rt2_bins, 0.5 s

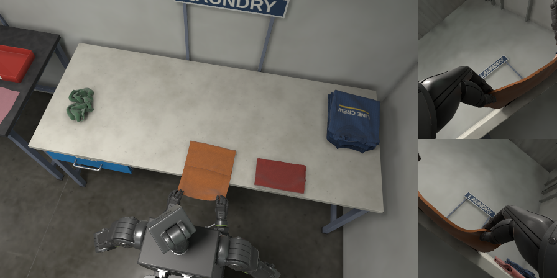R 380 -106 842, 91 16 -39, 39 6 92, 0, tips 12 33 105, 18 42 105, 2 40 105, -11 39 103, -23 40 92. L 372 91 841, 91 -16 -39, -39 7 -92, 0, tips 14 -30 105, 19 -43 106, 6 -42 106, -10 -38 103, -23 -40 92. Base. Camera -108 -108 2467, 45 6 -89, 18 -98 2

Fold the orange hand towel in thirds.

0 113 128 134 126 139 128 255 128 128 128 128 128 128 128 128 128 128 128 128 128 128 128 111 128 134 130 140 129 255 128 128 128 128 128 128 128 128 128 128 128 128 128 128 128 128 128 128
